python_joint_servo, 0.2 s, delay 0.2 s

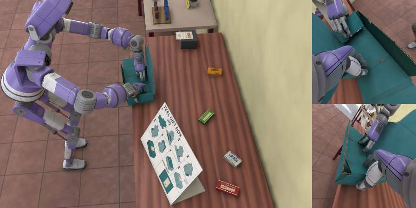R joints 108 42 -112 87 111 -22 -47, 561 -107 828, 18 4 -98, 33 94 10, 67, tips 15 9 125, 21 90 126, 4 92 125, -12 90 121. L joints 80 22 -53 66 68 -79 -56, 568 106 810, 1 26 -97, -9 96 25, 24, tips 14 -42 124, 22 -55 124, 2 -106 124, -13 -107 121. Torso joints 426. Base. Camera 592 -1410 2399, 3 62 -79, 100 -8 -2
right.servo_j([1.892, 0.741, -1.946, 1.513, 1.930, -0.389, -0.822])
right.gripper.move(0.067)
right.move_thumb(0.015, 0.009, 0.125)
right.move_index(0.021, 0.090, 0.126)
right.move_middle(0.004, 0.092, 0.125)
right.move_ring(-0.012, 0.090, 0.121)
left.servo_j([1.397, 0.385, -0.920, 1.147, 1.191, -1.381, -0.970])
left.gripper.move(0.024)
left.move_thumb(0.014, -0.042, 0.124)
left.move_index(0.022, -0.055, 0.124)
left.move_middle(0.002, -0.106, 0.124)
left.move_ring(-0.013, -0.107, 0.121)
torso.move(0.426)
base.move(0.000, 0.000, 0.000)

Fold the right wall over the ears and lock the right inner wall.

right.servo_j([1.838, 0.609, -1.849, 1.266, 2.023, -0.661, -1.088])
right.gripper.move(0.048)
right.move_thumb(0.015, 0.014, 0.125)
right.move_index(0.021, 0.088, 0.126)
right.move_middle(0.004, 0.088, 0.126)
right.move_ring(-0.013, 0.088, 0.122)
left.servo_j([1.404, 0.365, -0.941, 1.105, 1.174, -1.389, -0.980])
left.gripper.move(0.009)
left.move_thumb(0.012, -0.060, 0.116)
left.move_index(0.021, -0.046, 0.121)
left.move_middle(0.005, -0.106, 0.126)
